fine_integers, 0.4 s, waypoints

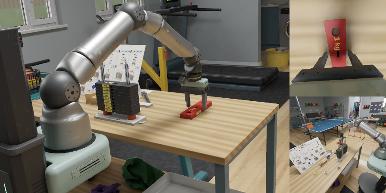R 693 -69 810, 7 0 -100, -4 100 0, 68. Base. Camera -554 -801 1294, 74 61 -28, 61 -79 -9
69294,-6909,80982,-591,30711,9,6796,0,0,0

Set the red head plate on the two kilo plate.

69351,-6916,79495,-593,30703,16,6796,0,1,0
